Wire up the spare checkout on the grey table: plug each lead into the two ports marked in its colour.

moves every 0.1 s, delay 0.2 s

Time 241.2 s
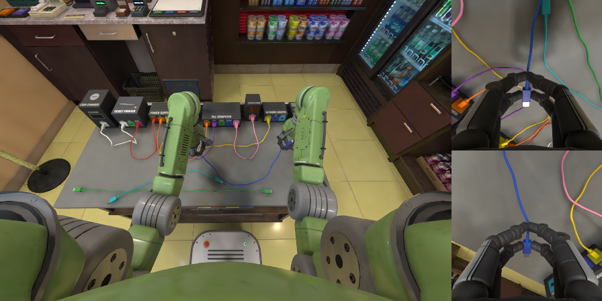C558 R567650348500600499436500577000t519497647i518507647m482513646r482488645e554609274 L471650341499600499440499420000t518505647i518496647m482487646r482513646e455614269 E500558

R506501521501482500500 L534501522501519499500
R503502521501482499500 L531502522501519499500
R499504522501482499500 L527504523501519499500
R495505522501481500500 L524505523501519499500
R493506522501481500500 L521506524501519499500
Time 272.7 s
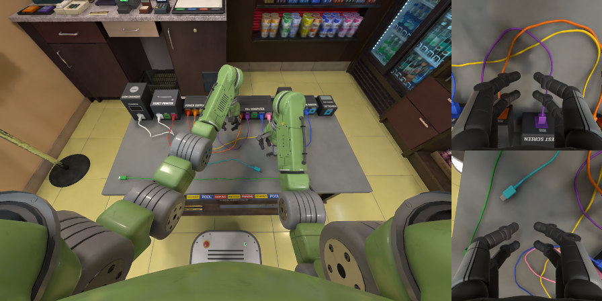C558 R546653343498600499456500590024t518480647i518520647m482520647r482480647e548615270 L503654378500600498400500499021t518518647i518482647m482481646r482519647e475599307 E500558

R487502489500519501500
R488502490500519500500
R488503491499519500500
R488503492499519500500
R487503494500519500500
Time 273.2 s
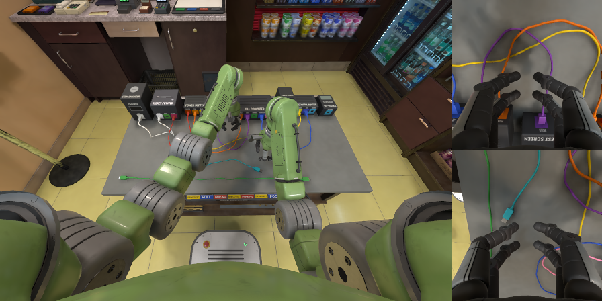C558 R540654338498600500489499599024t518480647i518520647m482520647r482480647e547619266 L503654378500600498400500499021t518518647i518482647m482481646r482519647e475599307 E500558

R487503495500519500500
R488504495500519501500
R489504490500519501500
R490503486500518500500
R493502486500513500500
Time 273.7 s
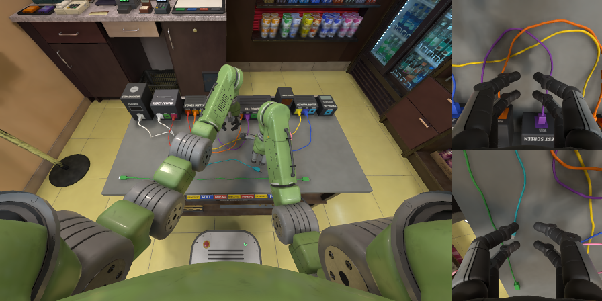C558 R534656335497600500523500597024t518480647i518520647m482520647r482480647e545622264 L503654378500600498400500499021t518518647i518482647m482481646r482519647e475599307 E500558

R496501490500509500500
R498500494500505500500
R498500497
hold
R499500499500500500500
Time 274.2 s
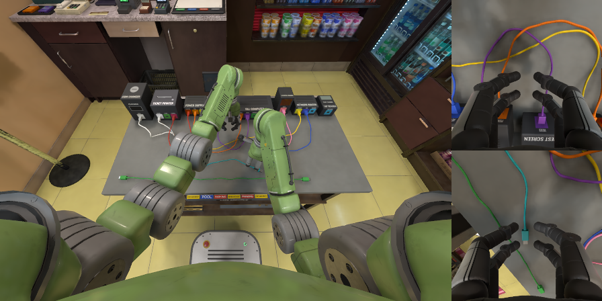C558 R531657330498600501544500590024t518480647i518520647m482520647r482480647e545624259 L503654378500600498400500499021t518518647i518482647m482481646r482519647e475599308 E500558

R500499499
hold
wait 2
R499507498
R499515497e501507497
R499520497
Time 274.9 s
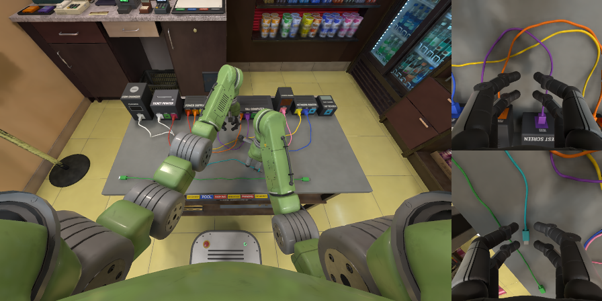C558 R530657330498600501544500590024t518480647i518520647m482520647r482480647e545624259 L503654378500600498400500499021t518518647i518482647m482481646r482519647e475599308 E500558

R499520498
R499516499500501500500
R500510499
R500504499
hold
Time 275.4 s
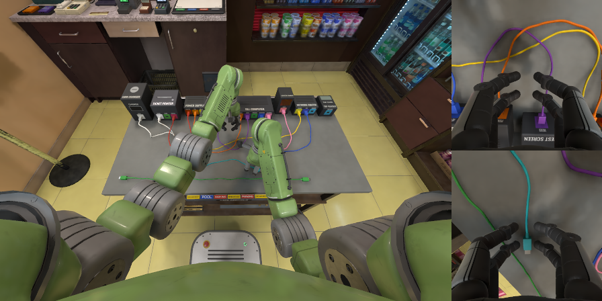C558 R530666329498600501545500589024t518480647i518520647m482520647r482480647e545629257 L503654378500600498400500499021t518518647i518482647m482481646r482519647e475600308 E500558

hold
R499501499499500498500t500505500i500495500m500495500r500505500
R499500499499500497500
R499500499499500498500t500505500i500495500m500495500r500505500
Rt500505500i500495500m500495500r500505500
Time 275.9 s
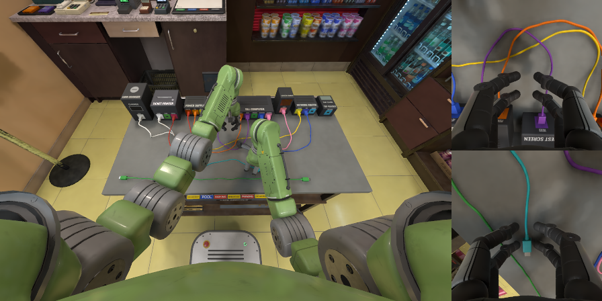C558 R530667329499600500545500589019t518482647i518518647m482518647r482481647e545630257 L503654378500600498400500499021t518518647i518482647m482481646r482519647e475600308 E500558

Rt500505500i500495500m500495500r500505500
Rt500505500i500495500m500499500r500501500
Rt500505500i500495500
Rt500505500i500495500m500500499r500500499
Rt500505500i500495500
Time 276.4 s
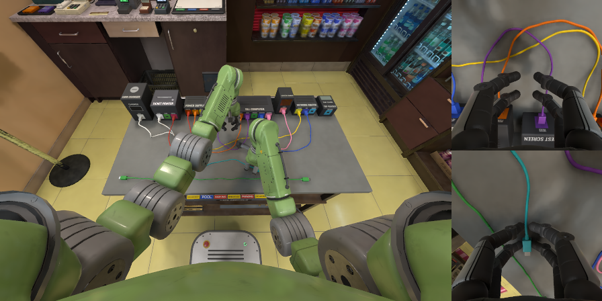C558 R530667329501600500545500589005t518490647i518511647m482515647r482485647e545629258 L503654378500600498400500499021t518518647i518482647m482481646r482519647e475600308 E500558

R500500499t500505500i500495500
Rt500506500i500494500
Rt500507499i500493499
Rt500509496i500489495m500491497r500508497
Rt500521488i500471483m500474488r500526488
